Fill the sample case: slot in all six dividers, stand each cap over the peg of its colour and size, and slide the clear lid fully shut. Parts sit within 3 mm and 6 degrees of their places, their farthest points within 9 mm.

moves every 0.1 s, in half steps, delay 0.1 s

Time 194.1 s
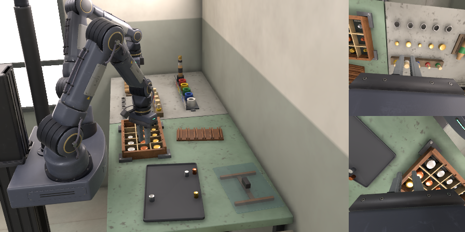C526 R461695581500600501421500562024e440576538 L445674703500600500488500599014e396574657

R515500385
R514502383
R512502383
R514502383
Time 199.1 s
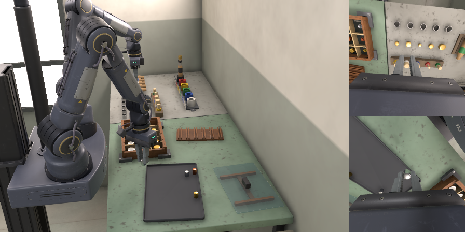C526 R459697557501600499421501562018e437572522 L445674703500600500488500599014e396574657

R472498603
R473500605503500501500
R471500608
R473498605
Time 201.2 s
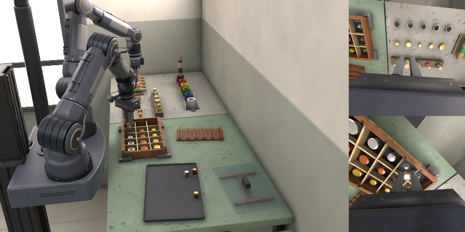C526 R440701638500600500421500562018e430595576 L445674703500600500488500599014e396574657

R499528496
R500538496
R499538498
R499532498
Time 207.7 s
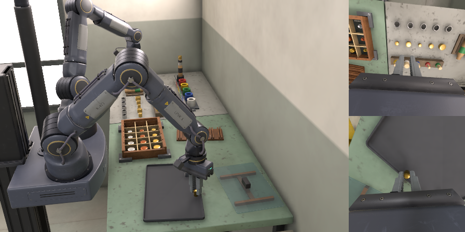C526 R507708521500600500421500562015e459589503 L445674703500600500488500599014e396574657

R484444543
R474456575
R466474595
R466484606
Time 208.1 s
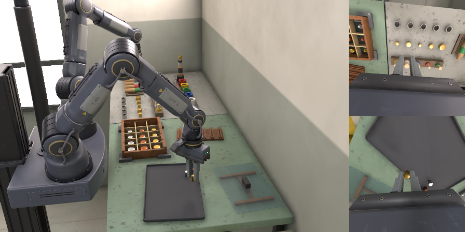C526 R503698533500600500421500562015e454583508 L445673703500600500488500599014e396574657

R464494606
R464498604
R463498607
R463498609
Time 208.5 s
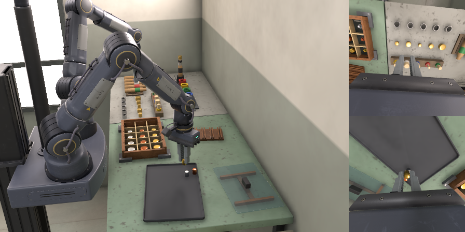C526 R497697555500600499421500562015e454583521 L445674703500600500488500599014e396574657

R463498607
R464498604
R466498604
R464498606
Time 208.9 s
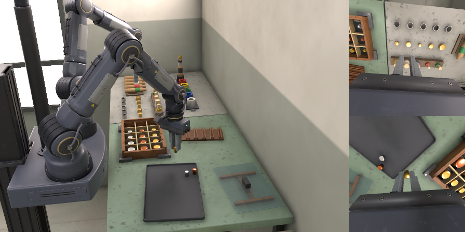C526 R489697578500600499421500562015e453584536 L445674703500600500488500599014e396574657

R464498606
R464498604
R464498604
R462498605
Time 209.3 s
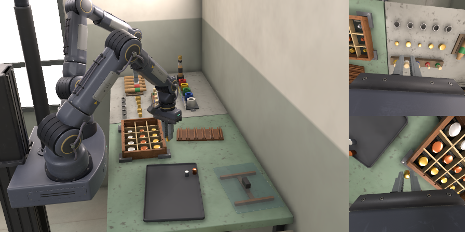C526 R482696601500600499421500562015e451589551 L445674703500600500488500599014e396574657

R466498604
R466498604
R464498606
R463500607
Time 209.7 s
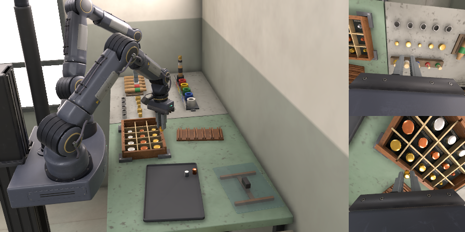C526 R475696623500600499421500562015e447596565 L445674703500600500488500599014e396574657

R466500604
R465502602
R470508587
R474514570
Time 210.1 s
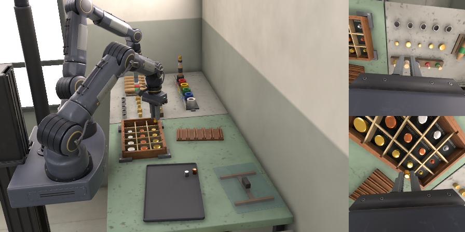C526 R468697645500600499421500562015e442609579 L445674703500600500488500599014e396574657

R483518545
R490518523
R497512508
hold
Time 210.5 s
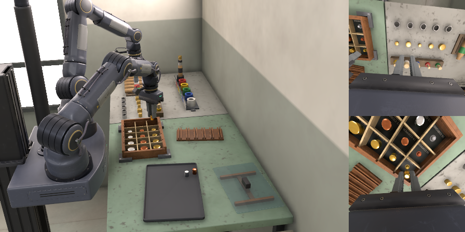C526 R465701654500600499421500562015e440616584 L445674703500600500488500599014e396573657

hold
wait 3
R499496496
hold
hold
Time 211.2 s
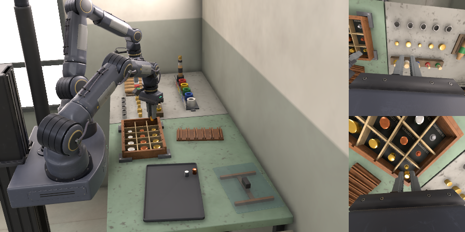C526 R465701654500600500421500562015e440616584 L445674703500600500488500599014e396574657

hold
R499514496
R499530498
R499540496
R499538498
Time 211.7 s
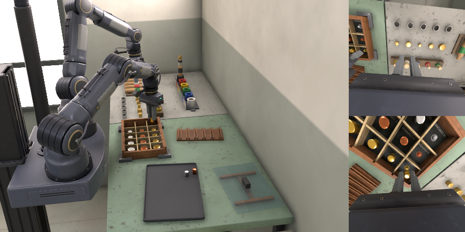C526 R465704654500600500421500562015e440618585 L445674703500600500488500599014e396574657

R499530498
R497522499
R497510497
hold
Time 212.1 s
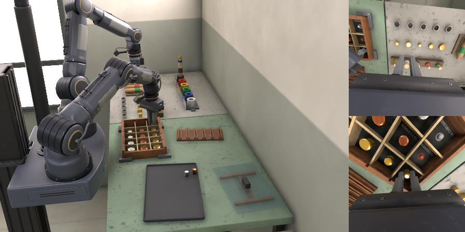C526 R465711654500600500421500562015e441621586 L445674703500600500488500599014e396573657

hold
hold
R499498498500500500510
R499498498500500500507
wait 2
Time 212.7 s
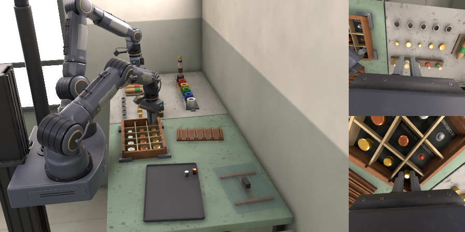C526 R465711654500600500421500562020e441621586 L445674703500600500488500599014e396574657

hold
hold
R497490497
R497476497
R499454498
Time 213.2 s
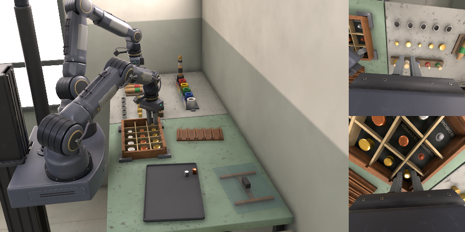C526 R465710654500600500421500562022e441621586 L445674703500600500488500599014e396574657

R499434498
R502430488
R510440470
R522460442
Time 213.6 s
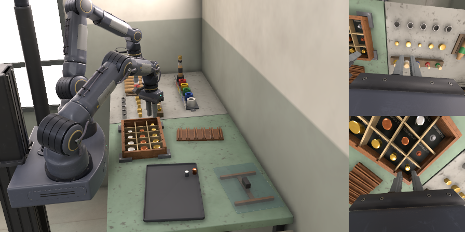C526 R466698653500600500421500562022e440614584 L445674703500600500488500599014e396573657

R536478417
R542490400
R546498394
R546500394
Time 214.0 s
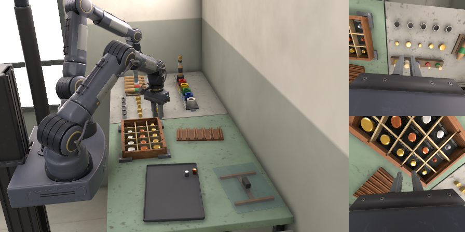C526 R473694635500600500421500562022e444602572 L445674703500600500488500599014e396574657

R545500394
R544500393
R544502393
R546502394
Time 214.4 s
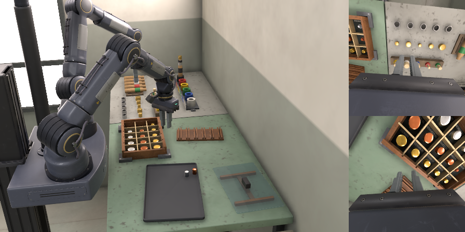C526 R484694611500600500421500562022e451592554 L445674703500600500488500599014e396574657

R546500394
R545500396
R545500394
R545502394
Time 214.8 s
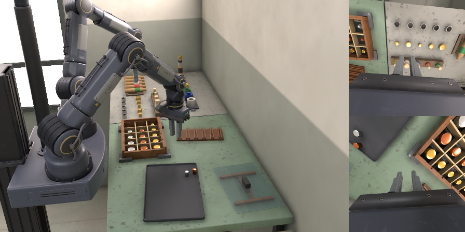C526 R493695592500600500421500562022e455589544 L445674703500600500488500599014e396574657

R543504397
R545510394
R542518400
R539528407
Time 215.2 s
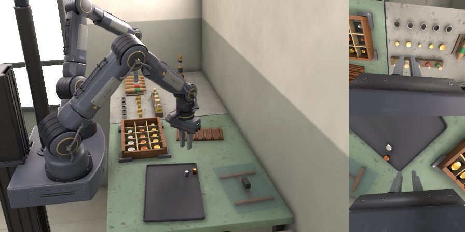C526 R502697570500600500421500562022e458587531 L445674703500600500488500599014e396574657

R529538431
R519542454
R508536477
R501524491
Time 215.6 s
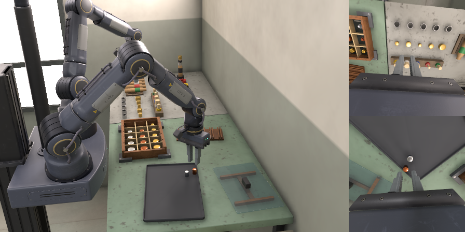C526 R508705558500600500421500562022e463592523 L445674703500600500488500599014e396574657

hold
hold
hold
hold
R500512500500500500505
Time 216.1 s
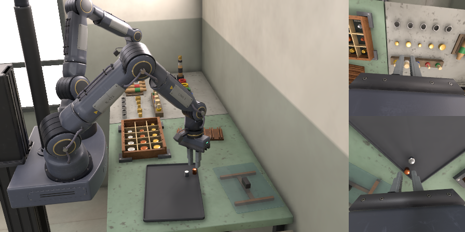C526 R508707557500600500421500562022e464592524 L445674703500600500488500599014e396574657

R500524500
R499530498
R499524498
R497514499
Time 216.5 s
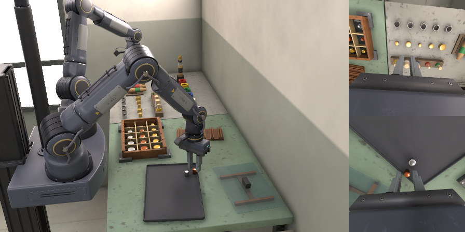C526 R508712557500600500421500562027e466596525 L445674703500600500488500599014e396574657

R497504499
hold
hold
R499498498501500497473
hold
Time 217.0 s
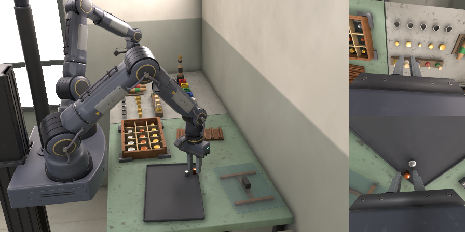C526 R508713558500600500421500562027e467596525 L445674703500600500488500599014e396574657

hold
hold
hold
hold
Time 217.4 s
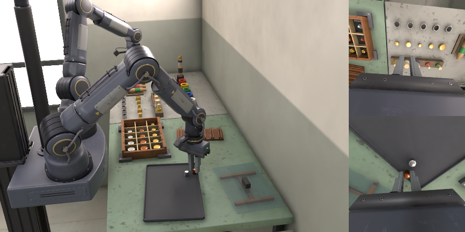C526 R508713558501600500421501562015e466596525 L445674703500600500488500599014e396574657

R497492499
R497476499
R496458501
R495442504
R485440521
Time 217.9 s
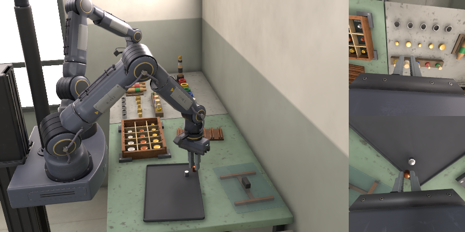C526 R508708558501600500421501562015e464593525 L445674703500600500488500599014e396574657

R469450547
R455464571
R446476586
R443488591
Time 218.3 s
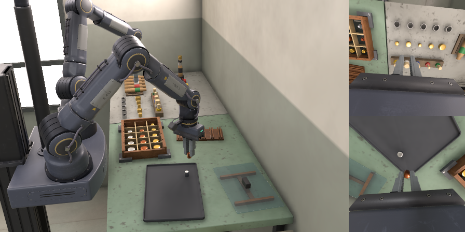C526 R501697569501600500421501562015e457587530 L445674703500600500488500599014e396574657

R441496592501500502500
R441498592
R443498591
R443496591
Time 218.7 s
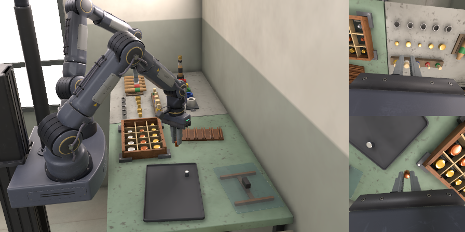C526 R489697589500600500421500562015e453587543 L445674703500600500488500599014e396574657

R441498592
R443498591
R440498594
R440498592
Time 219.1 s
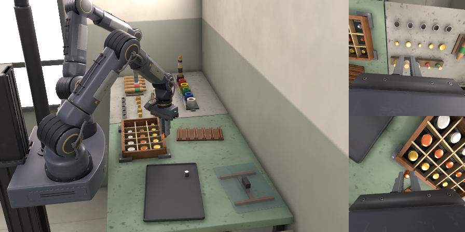C526 R479697606500600500422500562015e450589552 L445674703500600500488500599014e396574657

R443498589
R443498591
R441498592
R441500592
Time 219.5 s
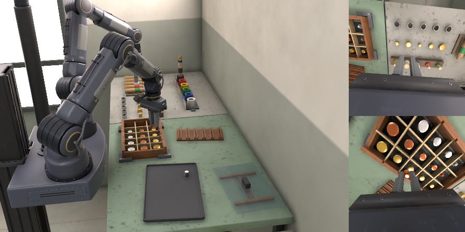C526 R468696626500600500422500562015e444594565 L445674703500600500488500599014e396574657

R443500591
R449504582
R455510567
R467516547
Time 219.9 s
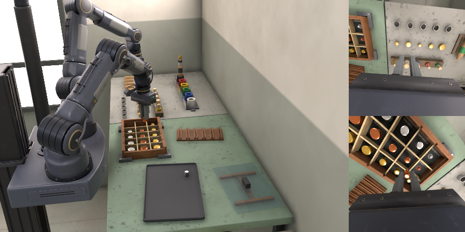C526 R456697645500600500421500562015e437602578 L445674703500600500488500599014e396574657

R482520526
R492516512
R496506501
hold
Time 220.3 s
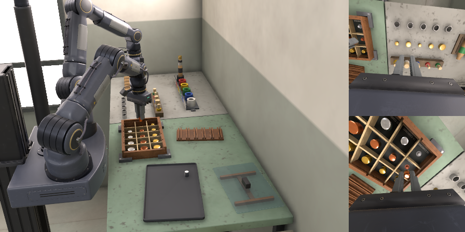C526 R452701652500600500421500562015e434608583 L445674703500600500488500599014e396574657

hold
R499498498
R499506498
R499522498
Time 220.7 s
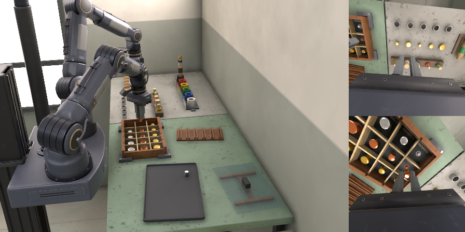C526 R452701652500600500421500562015e434608583 L445674703500600500488500599014e396574657

R499534496
R499540496
R499536496
R499526498
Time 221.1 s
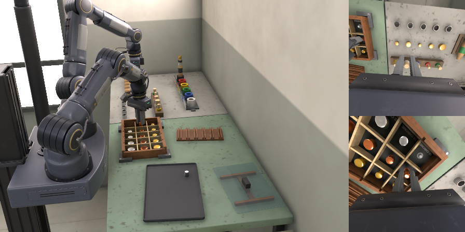C526 R452709652500600500421500562015e435612585 L445674703500600500488500599014e396574657

R497516499
hold
hold
R497500499500500500510
R497500499500500500507
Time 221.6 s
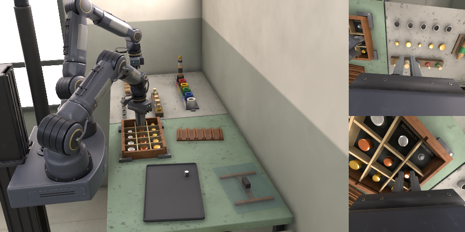C526 R452711652500600500421500562015e435614586 L445674703500600500488500599014e396573657

hold
R499500496
hold
hold
